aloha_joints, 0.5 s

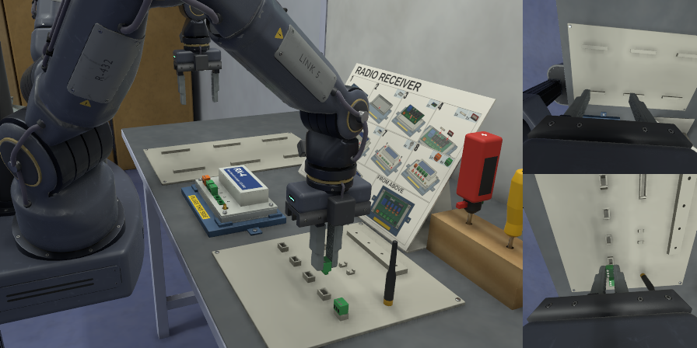R joints 50 30 40 112 -51 52 -69, 399 -331 65, 0 1 -100, 100 0 0, 13. L joints 17 12 6 108 -25 58 -89, 393 326 166, 0 0 -100, 100 -1 0, 72. Torso joints 523. Base. Camera 82 -869 443, 35 86 -37, 93 -37 0
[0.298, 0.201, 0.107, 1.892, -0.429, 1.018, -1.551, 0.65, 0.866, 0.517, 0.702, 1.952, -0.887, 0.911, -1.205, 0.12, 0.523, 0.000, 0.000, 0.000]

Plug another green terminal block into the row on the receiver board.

[0.298, 0.200, 0.107, 1.891, -0.428, 1.021, -1.552, 0.65, 0.648, 0.461, 0.777, 2.078, -0.848, 0.960, -0.905, 0.00, 0.522, 0.000, 0.000, 0.000]
